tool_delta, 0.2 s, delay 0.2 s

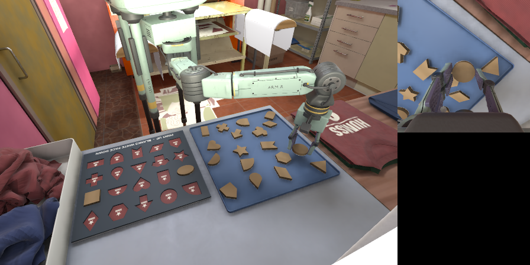R 323 500 497, 0 100 0, 78 0 -63, 48. Base. Camera 558, -3 65 76, 100 5 0

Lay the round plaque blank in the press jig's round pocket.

R408441492500500505494 B500500500
